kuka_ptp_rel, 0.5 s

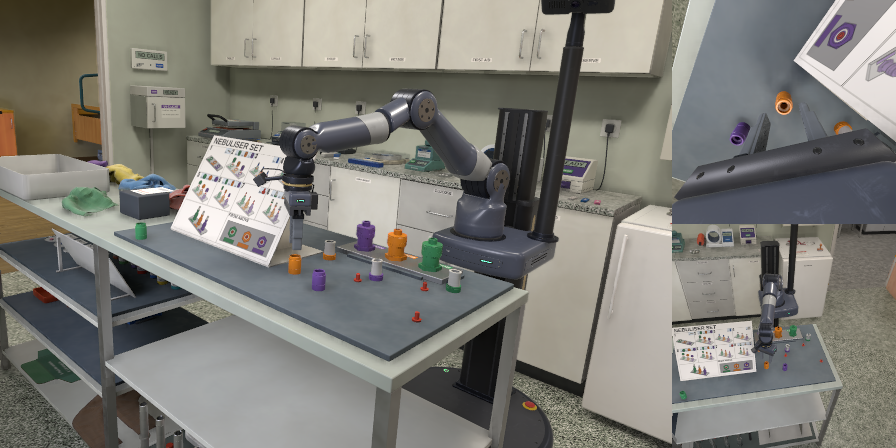R joints 14 64 35 0 81 24, 682 -156 88, 0 0 -100, -62 -79 0, 44. Torso joints 499. Base. Camera 1493 634 421, -75 -62 -25, -65 76 6

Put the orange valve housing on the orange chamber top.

PTP_REL {A1 -0.04, A2 2.34, A3 2.47, A4 0.00, A5 -4.82, A6 0.06}
